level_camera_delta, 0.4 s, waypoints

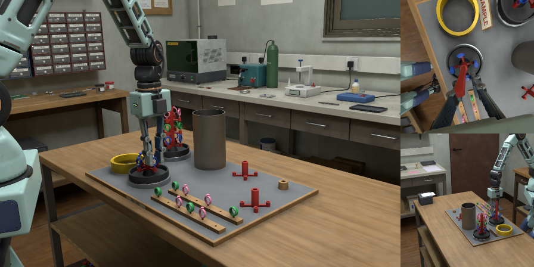R -137 337 1029, 1 100 -1, 74 0 68, 22. Base. Camera 429, -1 26 97, 100 3 0

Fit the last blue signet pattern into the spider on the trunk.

R500490500499501500499 B500500500
